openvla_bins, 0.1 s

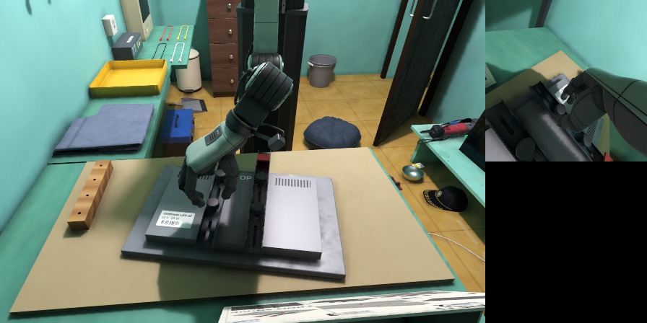R -65 73 669, 1 79 62, -98 14 -16, 37, tips 19 28 148, 31 84 149, 8 85 150, -13 48 79. Base. Camera 595, -1 -78 -62

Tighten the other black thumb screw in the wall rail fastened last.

127 118 126 119 128 126 116 127 125 128 128 131 128 129 131 128 128 128 128 128 128 128
